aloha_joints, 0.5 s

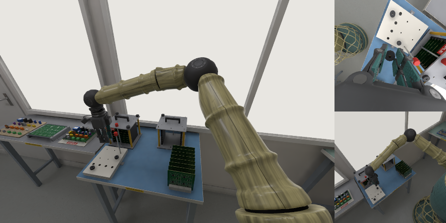R joints 118 7 64 86 122 72 -9, 742 162 1099, -1 0 -100, 97 -25 -1, 24. Torso joints 679. Base. Camera 138 -25 1555, 85 -23 -48, -26 -97 0
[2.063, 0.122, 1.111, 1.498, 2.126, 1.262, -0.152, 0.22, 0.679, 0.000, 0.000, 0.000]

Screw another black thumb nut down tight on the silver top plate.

[2.046, 0.342, 1.111, 1.553, 2.044, 1.329, -0.597, 0.00, 0.679, 0.000, 0.000, 0.000]
